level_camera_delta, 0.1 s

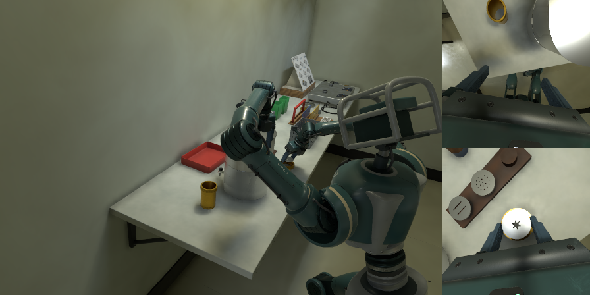R 389 727 1416, -24 90 37, 84 0 54, 57. L 154 479 1001, 0 100 0, 80 0 59, 110. Base. Camera 1574, 3 44 90, 100 -6 0

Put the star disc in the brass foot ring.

R500511500500500500488 L500500500 B500500500
